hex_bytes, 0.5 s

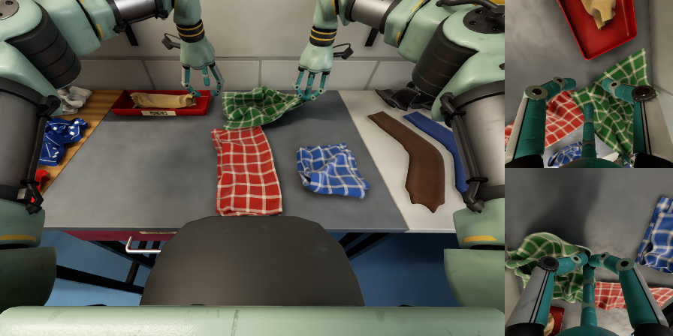R 171 324 542, 0 100 2, -28 2 -96, 2, tips 0 -10 143, 6 4 142, -9 4 142. L -141 305 551, 1 98 17, -10 -17 98, 46, tips 0 31 147, 27 -15 146, -26 -16 146. Base. Head 0 52. Camera 1204, 0 79 62, 100 0 0

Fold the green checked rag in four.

800800800800800800E1B80080080080080080080080080065A5AC889A6484973BAF58007F07FF7EE8077F9800800800800800800800800
